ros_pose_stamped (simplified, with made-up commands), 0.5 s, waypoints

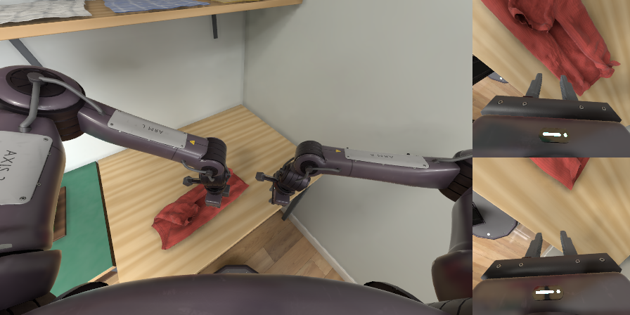R 423 -146 905, 21 11 -97, 97 -17 19, 37. L 402 70 915, 10 4 -99, 99 -14 9, 37. Base. Head 0 50. Camera 133 -1 1488, 64 0 -77, 0 -100 0
right_pose: {position: {x: 0.4225, y: -0.1456, z: 0.9049}, orientation: {x: 0.756, y: 0.644, z: 0.115, w: 0.028}}
right_gripper: {position: 0.0365}
left_pose: {position: {x: 0.4020, y: 0.0704, z: 0.9154}, orientation: {x: 0.755, y: 0.654, z: 0.051, w: 0.017}}
left_gripper: {position: 0.0366}
base: {forward: 0.0000, left: 0.0000, turn_left: 0.000}
head: {pan: -0.001, tilt: 0.871}

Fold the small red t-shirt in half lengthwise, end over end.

right_pose: {position: {x: 0.4950, y: -0.0669, z: 0.8923}, orientation: {x: 0.889, y: 0.434, z: 0.143, w: -0.041}}
right_gripper: {position: 0.0395}
left_pose: {position: {x: 0.5615, y: 0.0566, z: 0.8968}, orientation: {x: 0.898, y: 0.436, z: 0.062, w: -0.017}}
left_gripper: {position: 0.0396}
base: {forward: 0.0002, left: -0.0001, turn_left: 0.000}
